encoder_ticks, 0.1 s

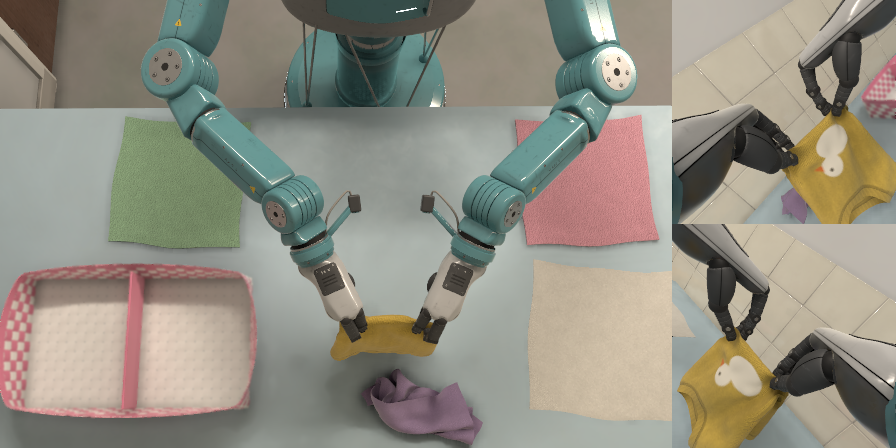R joints 86 20 -71 70 42 -39 39, 741 -41 982, 40 25 -88, 83 31 46, 0, tips 16 38 125, 20 52 126, 6 51 126. L joints 83 21 -66 72 39 -42 38, 740 60 981, 40 -23 -89, -84 29 -46, 0, tips 16 -38 125, 21 -54 126, 2 -52 125. Torso joints 242. Base. Camera 837 -69 2042, -23 -1 -97, -1 100 0
3027,2273,1242,2839,2521,1603,2492,0,16,38,125,20,52,126,6,51,126,2994,2292,1296,2867,2493,1569,2480,0,16,-38,125,21,-54,126,2,-52,125,242,0,0,2048

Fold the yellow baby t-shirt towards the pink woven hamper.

3004,2307,1236,2923,2462,1581,2556,0,19,72,109,19,31,115,5,38,119,2965,2322,1297,2946,2444,1547,2532,0,19,-71,108,19,-31,115,5,-41,119,242,0,0,2048
